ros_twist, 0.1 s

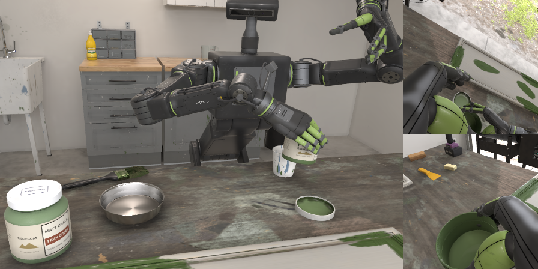R 491 -3 952, -34 59 -73, 85 53 4, 92, tips 14 -10 124, 21 102 125, 4 93 126, -12 94 121, -28 106 101. L 469 106 1201, 18 -86 -47, -85 -38 36, 96, tips 15 12 123, 21 -106 124, 4 -106 125, -13 -107 122, -28 -104 102. Camera 1247 -472 1251, -91 22 -34, 22 97 4

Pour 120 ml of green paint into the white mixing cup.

right_twist: {linear: {x: -0.027, y: -0.124, z: -0.070}, angular: {x: -0.17, y: -0.08, z: 0.41}}
right_gripper: {position: 0.077}
right_thumb: {thumb_x: 0.000, thumb_y: 0.000, thumb_z: 0.000}
right_index: {index_x: 0.000, index_y: 0.000, index_z: 0.000}
right_middle: {middle_x: 0.000, middle_y: 0.000, middle_z: 0.000}
right_ring: {ring_x: 0.000, ring_y: 0.013, ring_z: 0.000}
right_little: {little_x: 0.000, little_y: 0.000, little_z: 0.000}
left_twist: {linear: {x: 0.000, y: 0.000, z: 0.000}, angular: {x: 0.00, y: 0.00, z: 0.00}}
left_gripper: {position: 0.096}
left_thumb: {thumb_x: 0.000, thumb_y: 0.000, thumb_z: 0.000}
left_index: {index_x: 0.000, index_y: 0.000, index_z: 0.000}
left_middle: {middle_x: 0.000, middle_y: 0.000, middle_z: 0.000}
left_ring: {ring_x: 0.000, ring_y: 0.000, ring_z: 0.000}
left_little: {little_x: 0.000, little_y: 0.000, little_z: 0.000}
